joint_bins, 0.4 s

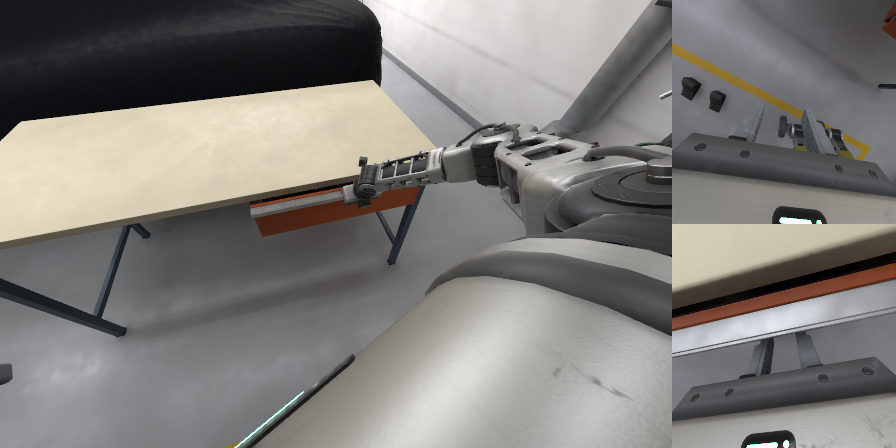R joints 54 53 -92 70 46 -35 64, 523 -422 120, 46 -16 -87, -34 -94 0, 30. L joints 113 79 -113 137 80 -78 55, 349 276 394, 26 -2 -97, -7 -100 0, 50. Torso joints 447. Base. Head -35 52. Camera 101 -44 704, 51 -36 -78, -58 -81 0

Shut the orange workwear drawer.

129 127 128 124 131 129 124 70 128 128 128 128 128 128 128 117 128 128 128 128 128 128
